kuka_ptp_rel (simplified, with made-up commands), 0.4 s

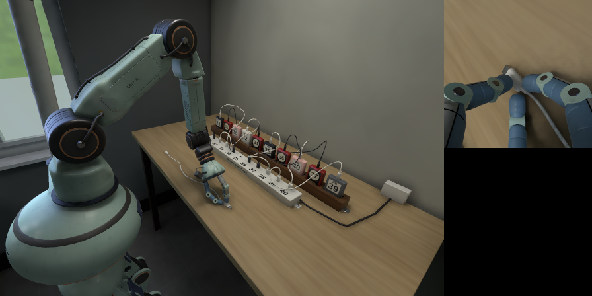R joints -4 43 126 -82 46 -8, 368 -151 17, 2 -71 -71, -1 71 -71, 14, tips 0 -15 147, 13 7 146, -13 7 146. Torso joints 314. Base. Camera -3 -620 556, 53 70 -48, 81 -59 3

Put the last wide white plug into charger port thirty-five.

PTP_REL {A1 0.10, A2 0.81, A3 -0.44, A4 -0.44, A5 -0.09, A6 0.49}
GRIP(16.6)
SET_index({index_x 0.5, index_y 3.1, index_z 1.8})
SET_middle({middle_x 0.5, middle_y 2.4, middle_z 1.1})
